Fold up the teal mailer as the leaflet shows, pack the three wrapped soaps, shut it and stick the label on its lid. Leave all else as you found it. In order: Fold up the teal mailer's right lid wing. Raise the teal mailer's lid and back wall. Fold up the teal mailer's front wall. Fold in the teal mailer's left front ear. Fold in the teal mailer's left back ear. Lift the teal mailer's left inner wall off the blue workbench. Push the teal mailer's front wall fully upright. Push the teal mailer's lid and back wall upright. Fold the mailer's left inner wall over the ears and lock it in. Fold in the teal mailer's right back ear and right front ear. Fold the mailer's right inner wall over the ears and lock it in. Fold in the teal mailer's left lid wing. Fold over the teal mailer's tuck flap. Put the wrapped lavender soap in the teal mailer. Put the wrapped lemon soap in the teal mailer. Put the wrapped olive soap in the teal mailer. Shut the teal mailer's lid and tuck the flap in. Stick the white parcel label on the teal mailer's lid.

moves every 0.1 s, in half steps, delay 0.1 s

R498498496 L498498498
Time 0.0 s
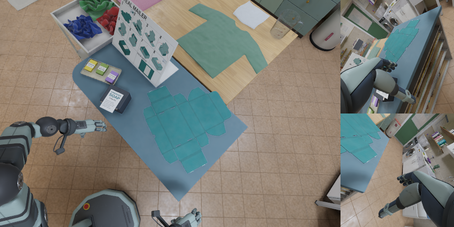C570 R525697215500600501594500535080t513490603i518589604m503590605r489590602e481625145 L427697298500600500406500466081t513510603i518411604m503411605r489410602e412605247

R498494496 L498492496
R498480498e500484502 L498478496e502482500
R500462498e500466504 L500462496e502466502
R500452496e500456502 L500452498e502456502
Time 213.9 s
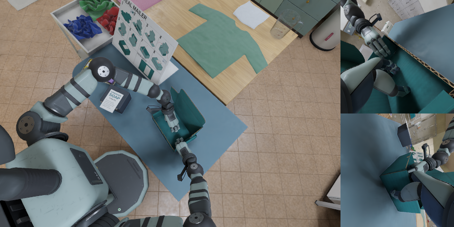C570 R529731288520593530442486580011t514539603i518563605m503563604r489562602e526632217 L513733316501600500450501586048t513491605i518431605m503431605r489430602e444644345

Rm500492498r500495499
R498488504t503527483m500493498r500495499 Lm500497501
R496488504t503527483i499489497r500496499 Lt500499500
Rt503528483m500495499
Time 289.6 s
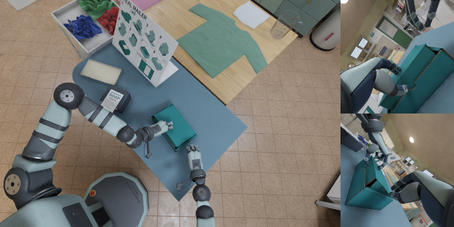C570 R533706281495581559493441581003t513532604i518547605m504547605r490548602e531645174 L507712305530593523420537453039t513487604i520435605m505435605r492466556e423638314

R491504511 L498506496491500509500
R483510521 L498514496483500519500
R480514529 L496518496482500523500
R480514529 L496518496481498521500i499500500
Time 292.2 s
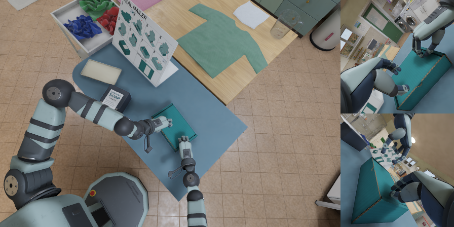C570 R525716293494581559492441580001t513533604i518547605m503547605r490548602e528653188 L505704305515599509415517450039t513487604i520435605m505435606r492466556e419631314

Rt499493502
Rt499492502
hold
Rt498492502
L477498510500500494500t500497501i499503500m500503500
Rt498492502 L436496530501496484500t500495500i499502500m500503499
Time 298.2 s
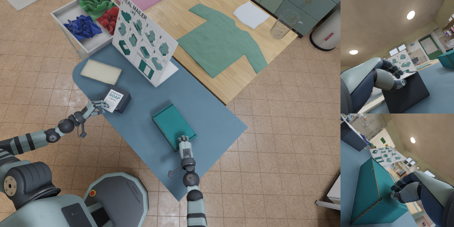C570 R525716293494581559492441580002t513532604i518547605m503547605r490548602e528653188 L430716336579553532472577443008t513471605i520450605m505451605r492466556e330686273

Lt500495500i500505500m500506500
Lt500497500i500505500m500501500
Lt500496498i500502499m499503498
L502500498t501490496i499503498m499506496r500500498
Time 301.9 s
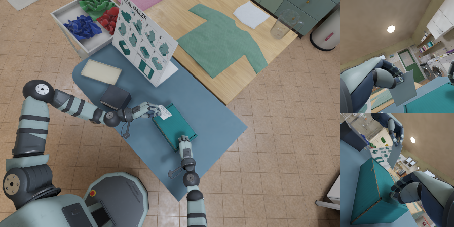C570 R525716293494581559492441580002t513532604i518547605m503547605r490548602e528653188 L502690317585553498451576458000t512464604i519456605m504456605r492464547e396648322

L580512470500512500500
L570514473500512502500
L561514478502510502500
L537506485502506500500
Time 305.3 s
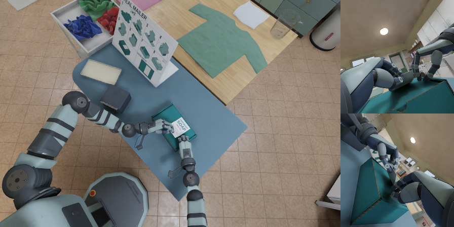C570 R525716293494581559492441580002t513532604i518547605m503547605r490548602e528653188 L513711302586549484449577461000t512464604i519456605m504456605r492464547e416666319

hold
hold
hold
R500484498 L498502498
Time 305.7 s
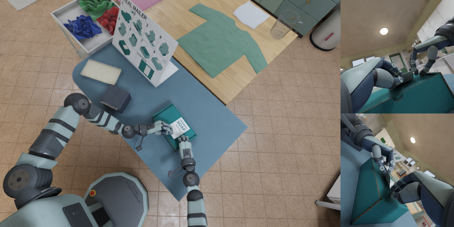C570 R525716293494581559492441580002t513532604i518547605m504547605r490548602e528653188 L512714302586549484449577461000t512464604i519456604m504456605r492464547e416667319

R500466504 L498504498
R502466526496500498500t500498501
R504480552494500498500t501504499 L498500498
R507490570492500499500t501506499 L498500498
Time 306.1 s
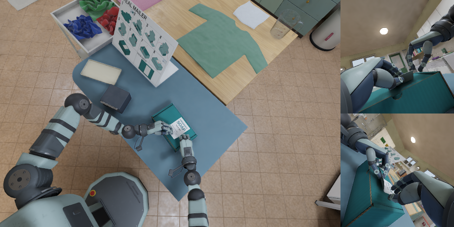C570 R526711297495582557492443582009t511526606i518547605m504547605r490548602e526649192 L512714302586549484449577461000t512464604i519456604m504456605r492464547e416668319

R509498574490500501500t501505499 Lt498489495i499507497m501508495
R509502568490502499500
R506506556492502499500
R502514534 Lm499506496
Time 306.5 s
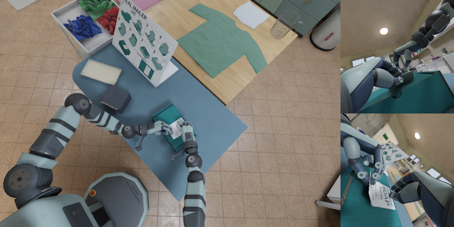C570 R527711314495586551492449586003t512531605i518547605m503547605r490548602e520653205 L512715302586549484449577461000t512465604i519456604m507456605r492463547e416668319

R501520514
R500526502500500500500
R500526498
R500518496
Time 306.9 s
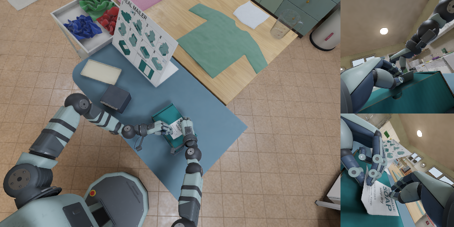C570 R528715316495586550492449586001t513534604i518547605m503547605r490548602e518658209 L512714302586549484449577461000t511464603i519456604m506456604r492463547e416668319

hold
Rt499494502
Rt499493502
Rt499491502 L500498498t500491497i499505498m499505498
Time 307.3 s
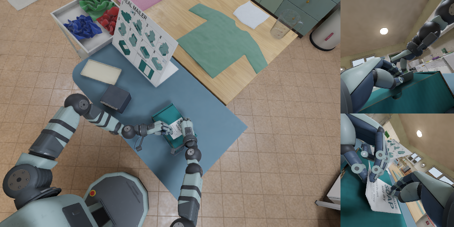C570 R528716316495586551492449586000t513537603i518547605m503547605r490548602e518658209 L512714302586549484449577461000t511464603i519456604m506456604r492463547e416668319

R498512498t499490503 Lt500497499i500502499m500502499
Rt498489503 L500496498t500501500i500499500m500499500
R498516496t498489503 L500496498
Rt498488503 L500496498t500501500i500499500m500499500
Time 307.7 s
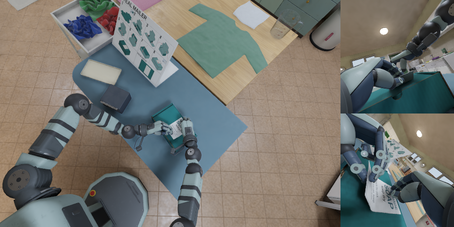C570 R528716316495586551492449586000t513536603i518547605m503547605r490548602e517658209 L512714302586549484449577461000t511466604i520455604m506455605r492463547e416668319

R498518496t498487503 L500496498i500498500m500498500
Rt498486503 L498496500t501503500i500497500m500497500
R498520496t498485504 L498494498t502508500i500493501m500492500r500501502
Rt498484504 L496494498t503513500i500489501m500490501r500502505
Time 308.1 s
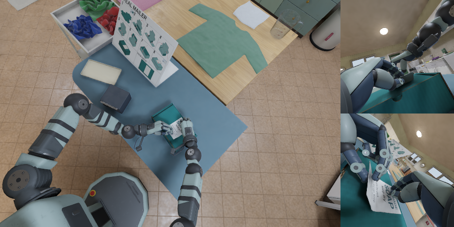C570 R528716316495586551492449585000t513536603i518547605m503547605r490548602e517659209 L512713302586549484449577461006t510471604i520452604m506451604r492464547e416667319

Rt497483504 L494492496t504516500i500487501m500488501r500502505
Rt497481504 L492490497502500500500t505518498i500487500m499488500r500502505
L486490495502500502500t506519498i500487500m499488500r500501504
Rt495480503 L481492493t507517498i500492500
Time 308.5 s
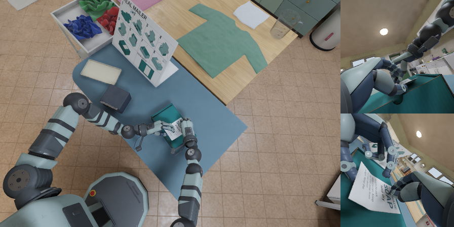C570 R528716316495586551492449585000t517535604i518547605m503547605r490548602e518658209 L511712302586549485449577462039t509488603i520437605m505437605r492466554e415666320

Rt493480503 L479494491502498504500t508513498r500500502
Rt490480503 L475496490t509510499
Rt489479503 L475494490502500504500t509508499
R502522496t487479502 L477490492502500504500t509506500
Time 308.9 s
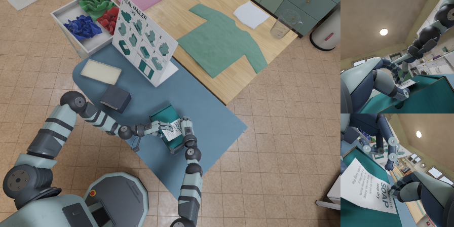C570 R527716316494586551492448585000t517535604i518547605m503547605r490548602e518658209 L507710301585551487448577463051t515496603i520433605m505432605r492466555e413665320

Rt487478502 L486486497502498504500t507503500
Rt487478502 L498484502t499495501
Rt488478502 L508482503t495492502
L510482503t494493502
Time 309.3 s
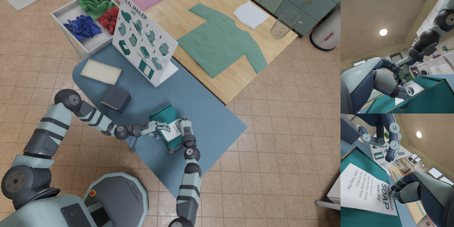C570 R526716316494586551492448585001t514534603i518547605m503547605r490548602e517659209 L506707301585552488448577463050t516494604i520433605m505432605r492466555e410661321

Rt488477502 L506488502t496495501
hold
hold
hold
Rt488476502
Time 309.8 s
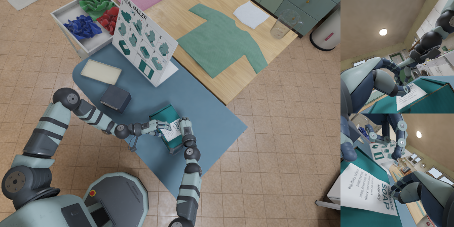C570 R526716316494586551492448585001t514534603i518547605m503547605r490548602e517659209 L507706301585552488448577463045t513490605i520433605m505432605r492466555e410660321

hold
Rt487476502 L504502500
L506502500
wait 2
Rt488475502
hold
L506500504500502500500
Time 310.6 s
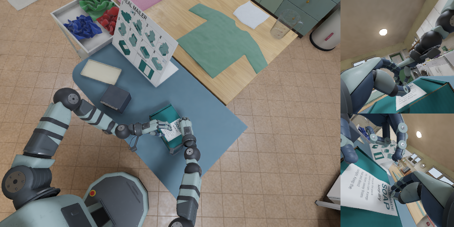C570 R526716316494586551492448585001t513534603i518547605m504547605r490548602e517659209 L507706301585552488448577463045t513490605i520433605m505432605r492466555e411660321

L515500513500506500500
L519502519500506500500
L517506517500506502500
Rt489475502 L513512511
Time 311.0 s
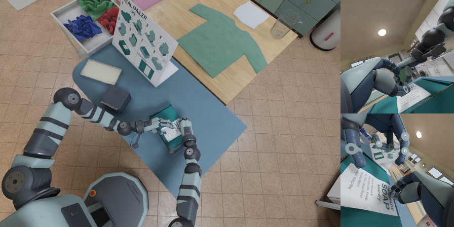C570 R526715316494586551492448585001t513534603i518547605m503547605r490548602e517659209 L510707305584552485446577466045t513490605i520433605m505432605r492466555e412659321

L508518505500502500500
Rt489476502 L504524502
L504526500
R507516491 L504522498
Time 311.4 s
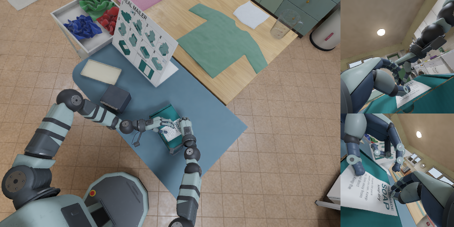C570 R526715316494586551492448585001t513534603i518547605m503547605r490548602e517659209 L511711305584552484446577466045t513490605i520433605m505432605r492466555e413662320

R505498490
R501484484t491477502
R494478472500502500500t495482502 L500502498
R487482453504502500500t499490501e527474458 Lt499503500
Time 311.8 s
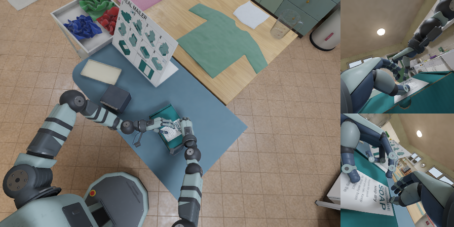C570 R527713314495586550493449586018t504516606i518547605m503547605r490548602e519653206 L511712306584552484446577466042t514487604i520433605m505432605r492466555e414663320

R479488433508504499500t502499501e534476440 Lt498504500
R476494419510506499500t507514500e533480434 L498500496502500500500
R474500416510506501500t508518499e529488432 Lt498505500
R477504427510504501500t507515498
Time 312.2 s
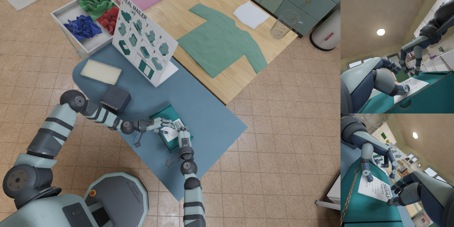C570 R522711299497583556496444583011t509523606i518547605m503547605r490548602e526648192 L511712305584552484446577466042t513487604i520433605m505432605r492466555e414663320

R482512447508502499500t504509498 Lt498506500
R490520467
R495526484 Lt498506500
R498522496 L500494500t498507500
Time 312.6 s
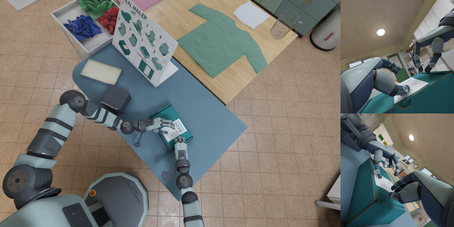C570 R520716291498581559497441581002t513532604i518547605m503547605r490548602e529651187 L511712305584552484446577466043t513488604i520433605m505432605r492466555e414663320

R498512500 L500480500500500502500
R498504498 L500474502501498508500t498506500
Rt500498501 L504478504501496516500t500501500
Rt500497501 L508490503502494526500t501497500
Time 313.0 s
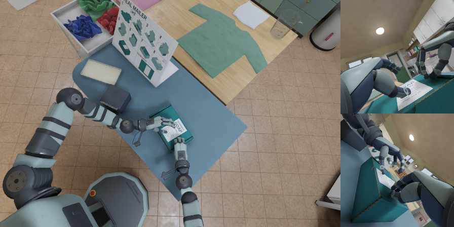C570 R520716291498581559497441581000t512534604i518547605m503547605r490548602e529651187 L512709306579559486440572465049t511494604i520433605m505432605r492466555e412657321

Rt500496501 L508498505502492532500t501496500
L508502505502490534500
Rt500495502 L511502507502490534500t501498500
Rt500495502 L511504507502492534500e511448487
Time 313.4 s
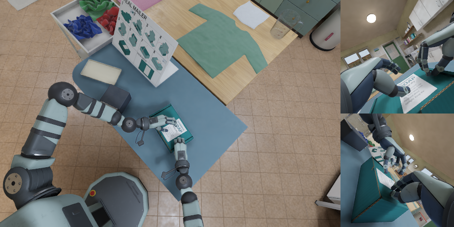C570 R520716291498581559497441581001t512534604i518547605m503547605r490548602e529651187 L514710308564577491427556462045t512490604i520433605m505432605r492466555e413644319

Rt500494502 L511504507504492534500
L509504507504492536500
Rt501493501 L511504509502490536500
L511504509502490536500
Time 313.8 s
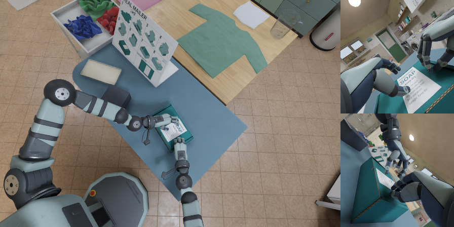C570 R520716291498581559497441581001t512534604i518547605m503547605r490548602e529651187 L515711310545589495418540458045t513490604i520433605m505432605r492466555e418634315

Rt501493501 L511504509504490536500
Rt500492502 L509504509504490536500
L509506509502490534500
Rt500492502 L511506509502492534500
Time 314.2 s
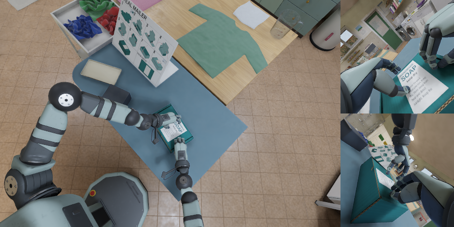C570 R520716292498581559497441581001t513533604i518547605m503547605r490548602e529651187 L517713313519598500413516453045t513490604i520433605m505432605r492466555e428628308

L511506509502492534500
L508504505502492528500
Rt500492502 L502502502503494516500
Rt500491502
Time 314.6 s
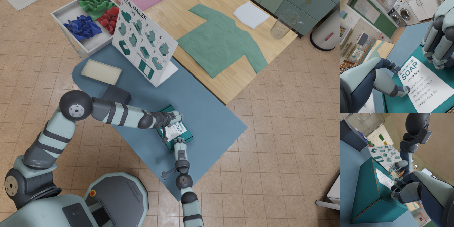C570 R520716292498581559497441580001t513533604i518547605m503547605r490548602e529651187 L518714314503600501414503449045t513490604i520433605m505432605r492466555e437626301

L498498500500500500500
L498498500
Rt500491502
hold
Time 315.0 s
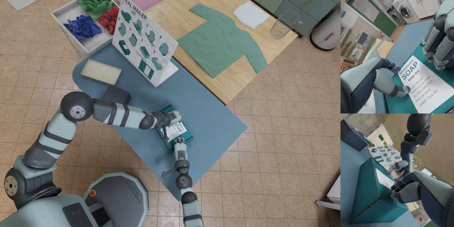C570 R520716292498581559497441580002t513532604i518547605m503547605r490548602e529651187 L518714314502600501414503449045t513490604i520433605m505432605r492466555e437626301

Rt500491502
Rt500490502 L496498498
L494496498
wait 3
L498520496
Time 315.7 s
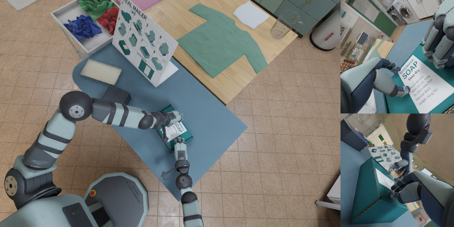C570 R520716292498580559497441580002t513532604i518547605m503547605r490548602e529651187 L518714314503600501414503449045t513490604i520433605m505432605r492466555e436626301

L496536496
L496528496
hold
Rt500491502 Li501498500m500499500
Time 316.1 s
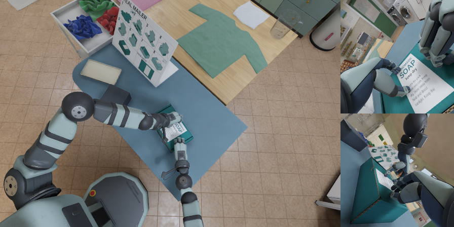C570 R520716291498580559497441580003t513531604i518547605m503547605r490548602e529651187 L518717314504600502414504449044t512489604i519433605m505432605r492466555e437628302

L496514498
L496500498
L498486494m500499501
Rt499492502 L510484477i500499500
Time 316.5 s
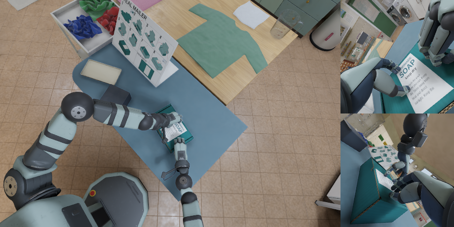C570 R520715291498581559497441580004t514531605i518547605m503547605r490548602e529651187 L518716313502600501414503449046t513489604i520431605m505431605r492466555e437627301

L521494460
L516514469i500501500m500501500
Rt498493502 L505526488i500501500
L500520498
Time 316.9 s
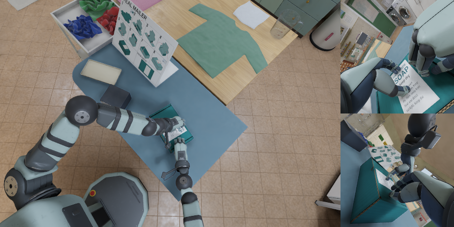C570 R520715291498580559497441580003t513531605i518547605m503547605r490548602e529651187 L521717308503600502414504449045t513490604i520432605m505433605r492466555e440628298

hold
Lm501499500
Rt499493501 L496514498
L496500498
L498486496m500499501
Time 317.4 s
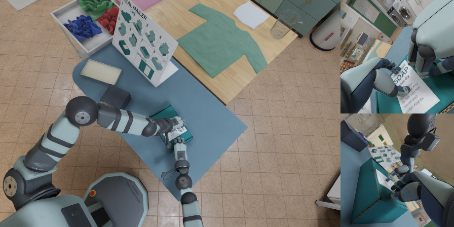C570 R520715291498580559497441580003t512531605i518547605m503547605r490548602e529651187 L521717308503600501414503449045t512489604i520431605m505432605r492466555e441628298

Rt499492500 L509484481m500499501
L518494467e519506485
L514514473m500501500
L505526490
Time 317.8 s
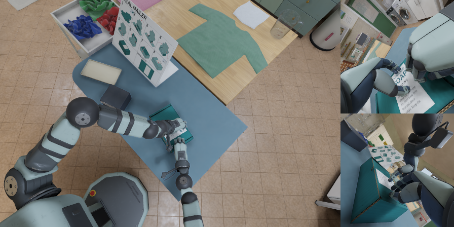C570 R520716291498581559497441581003t513531604i518547605m503547605r490548602e529651187 L523716303502600501414503449046t513490604i520432605m506431606r492466555e443628296

L498520498
Rt498493502 L494516498
Lm500499500
Rt499494502 L496514498
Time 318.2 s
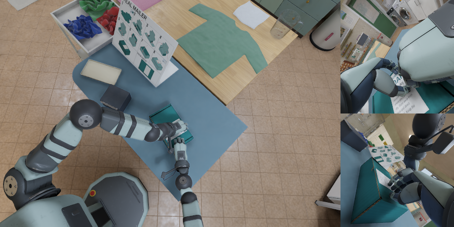C570 R520716291498581559497441580003t512531604i518547605m503547605r490548602e529651187 L524717303504600502414504449045t513489604i520432605m505433605r492466555e444629296

Rt499494502 L496500498
L492486497m500499501
Rt499494501 L473486486
Rt498494501 L456494477
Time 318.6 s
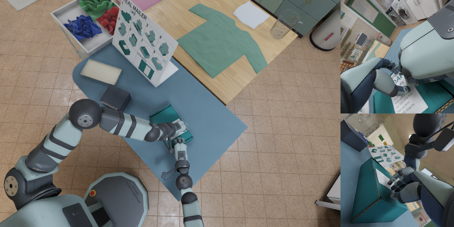C570 R520716291498581559497441581002t514532604i518547605m503547605r490548602e529651187 L520716301502600501414503449046t513490604i520432605m505431606r492466555e442626296

L465514482
L485526493
L498524500
Rt498495501
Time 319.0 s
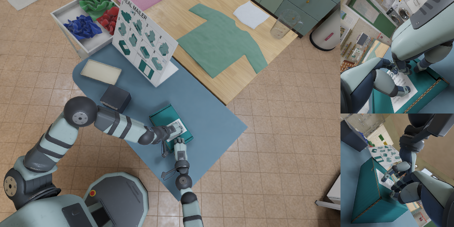C570 R520716291498581559497441581003t512531604i518547605m503547605r490548602e529651187 L518717300504600501414504449046t512491604i520432605m505432605r492466555e441626297

hold
Rt499495502 L496514498
L496500498t500498500
L492486507
L475484542
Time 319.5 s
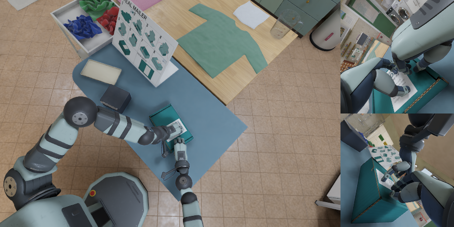C570 R520716291498581559497441581001t513533605i518547605m503547605r490548602e529651187 L517716301502600501414503449045t513489604i520432605m505431606r492466555e440625297

L455494571
Rt498493501 L464514557t500501500
L484526523
L498522502
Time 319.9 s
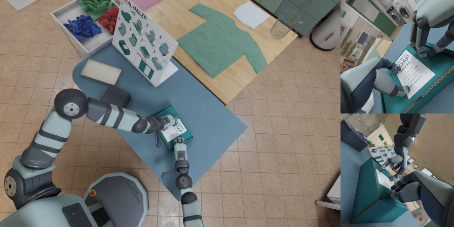C570 R520716291498581559497441581003t512532605i518547605m503547605r490548602e529651187 L511717310504600501414504449045t513490604i520432605m505432605r492466555e433625303

L498516498e504516506
hold
Rt500493501 L496514498t500499500
L496500498
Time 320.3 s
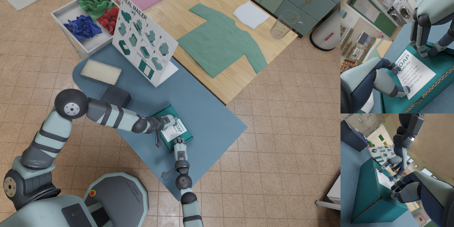C570 R520716291498581559497441581002t512532604i518547605m503547605r490548602e529652187 L511717310504600502414504449045t512490604i520432605m505433605r492466555e433626303

L500486496t501499501i500499501
L510484477
L521492460
L516514467i500501500
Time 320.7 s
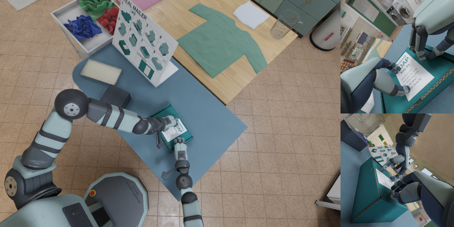C570 R520716291498581559497441581003t513531604i518547605m503547605r490548602e529651187 L513715306503600501414503449045t513489605i520431606m505431606r492466555e435624300

L507526487t500500499
L500520498
Rt499494502 Lm500499500
Li500498500
